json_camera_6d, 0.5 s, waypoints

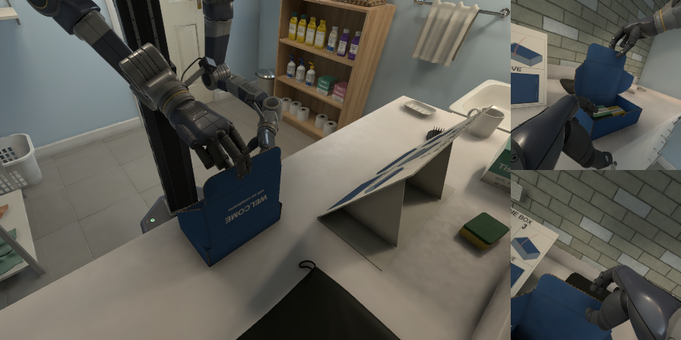R -37 -4 480, 38 81 44, 59 15 -79, 29, tips 15 25 124, 24 69 125, 6 69 125, -10 40 66, -21 39 60. L -30 -6 754, -64 77 -5, -48 -34 81, 77, tips 15 -1 124, 24 -92 125, 8 -93 125, -10 -40 66, -21 -39 59. Base. Camera 559, 2 -75 -66
{"right": {"position": [-0.037, -0.004, 0.480], "rotation": [0.710, -0.567, 0.418, 0.590, 0.154, -0.793], "gripper": 0.029, "thumb": [0.015, 0.025, 0.124], "index": [0.024, 0.069, 0.125], "middle": [0.006, 0.069, 0.125], "ring": [-0.010, 0.040, 0.066], "little": [-0.021, 0.039, 0.060]}, "left": {"position": [-0.030, -0.006, 0.754], "rotation": [-0.606, -0.538, -0.586, -0.477, -0.344, 0.809], "gripper": 0.077, "thumb": [0.015, -0.001, 0.124], "index": [0.024, -0.092, 0.125], "middle": [0.008, -0.093, 0.125], "ring": [-0.010, -0.040, 0.066], "little": [-0.021, -0.039, 0.059]}, "base": [0.000, 0.000, 0.000]}

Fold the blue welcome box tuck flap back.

{"right": {"position": [-0.037, -0.004, 0.480], "rotation": [0.710, -0.566, 0.418, 0.589, 0.153, -0.793], "gripper": 0.021, "thumb": [0.015, 0.028, 0.124], "index": [0.024, 0.064, 0.125], "middle": [0.006, 0.064, 0.125], "ring": [-0.010, 0.041, 0.065], "little": [-0.021, 0.039, 0.060]}, "left": {"position": [-0.030, -0.003, 0.757], "rotation": [-0.602, -0.531, -0.596, -0.478, -0.358, 0.802], "gripper": 0.075, "thumb": [0.015, -0.002, 0.124], "index": [0.024, -0.093, 0.125], "middle": [0.002, -0.090, 0.126], "ring": [-0.010, -0.040, 0.066], "little": [-0.021, -0.039, 0.058]}, "base": [0.000, 0.000, 0.000]}
